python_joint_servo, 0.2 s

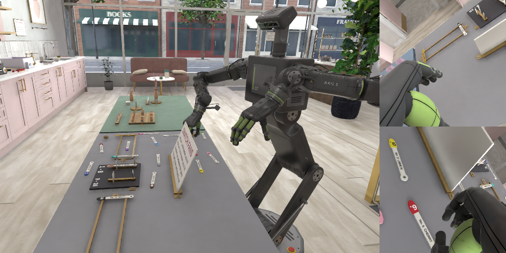R joints 58 59 -88 128 29 -56 57, 391 -157 64, 0 0 -100, 90 44 0, 9, tips 17 30 107, 18 64 107, 7 44 74, -10 40 66, -22 39 59. L joints 97 88 -89 119 81 -62 22, 429 369 261, 0 0 -100, -98 19 0, 96, tips 15 12 123, 21 -106 124, 4 -106 125, -13 -107 122, -28 -104 102. Torso joints 458. Base. Camera 928 999 561, -39 -87 -32, -92 40 2
right.servo_j([1.004, 1.034, -1.539, 2.232, 0.512, -0.978, 1.000])
right.gripper.move(0.009)
right.move_thumb(0.017, 0.030, 0.107)
right.move_index(0.018, 0.064, 0.107)
right.move_middle(0.007, 0.044, 0.074)
right.move_ring(-0.010, 0.040, 0.066)
right.move_little(-0.022, 0.039, 0.059)
left.servo_j([1.691, 1.543, -1.550, 2.078, 1.410, -1.084, 0.392])
left.gripper.move(0.096)
left.move_thumb(0.015, 0.012, 0.123)
left.move_index(0.021, -0.106, 0.124)
left.move_middle(0.004, -0.106, 0.125)
left.move_ring(-0.013, -0.107, 0.122)
left.move_little(-0.028, -0.104, 0.102)
torso.move(0.458)
base.move(0.000, 0.000, 0.000)

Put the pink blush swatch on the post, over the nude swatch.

right.servo_j([0.889, 0.910, -1.530, 2.340, 0.308, -1.262, 1.258])
right.move_thumb(0.018, 0.030, 0.107)
right.move_little(-0.021, 0.039, 0.059)
left.servo_j([1.691, 1.542, -1.551, 2.076, 1.409, -1.084, 0.392])
